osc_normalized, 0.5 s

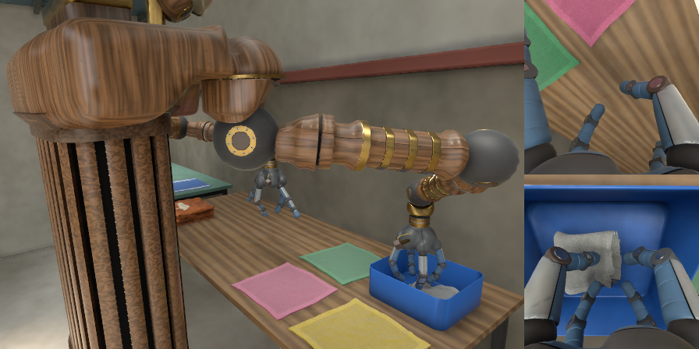R 701 -287 65, 0 0 -100, 76 65 0, 62, tips 0 -41 179, 41 0 179, 0 40 179, -41 0 179. L 560 250 198, 0 0 -100, -100 0 0, 45, tips 0 32 179, 146 0 158, 0 -32 179, -146 0 157. Base. Camera -314 -770 649, 62 76 -22, 77 -64 -4

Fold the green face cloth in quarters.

[-0.008, 0.036, 0.316, 0.000, 0.000, 0.000, 0.37, 0.000, 0.000, 0.000, 0.000, 0.000, 0.000, 0.000, 0.000, 0.000, 0.000, 0.000, 0.000, 0.000, 0.000, 0.000, 0.000, 0.000, 0.000, 0.54, 0.000, 0.000, 0.000, 0.000, 0.000, 0.000, 0.000, 0.000, 0.000, 0.000, 0.000, 0.000, 0.000, 0.000, 0.000]
